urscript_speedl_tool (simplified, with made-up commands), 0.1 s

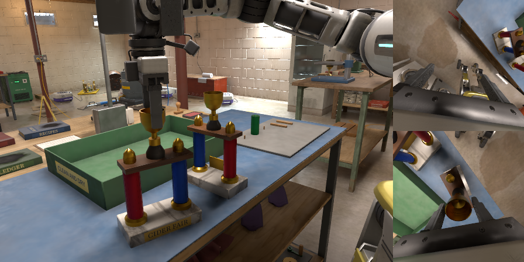R -91 146 561, 0 100 0, 34 0 -94, 61. L -34 -17 238, 0 100 0, 19 0 98, 110. Base. Camera 1245, -1 30 95, 100 3 0

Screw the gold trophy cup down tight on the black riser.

right: speedl(in_tool([-0.005, 0.005, 0.001, 0.01, 0.01, -2.25]), a=5)
right: rq_move(114)
left: speedl(in_tool([0.000, 0.000, 0.000, 0.00, 0.00, 0.00]), a=5)
left: rq_move(0)
set_base([0.000, 0.000, 0.00])
